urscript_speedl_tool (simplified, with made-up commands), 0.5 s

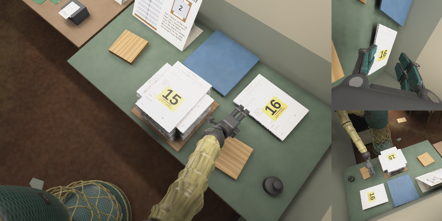R 254 988 341, 60 54 59, 39 -84 38, 60. Base. Camera 1160, -6 93 35, 100 7 0

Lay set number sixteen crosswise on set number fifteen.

speedl(in_tool([-0.073, -0.013, 0.144, 0.01, -0.02, 0.01]), a=5)
rq_move(119)
set_base([0.000, 0.000, 0.000])
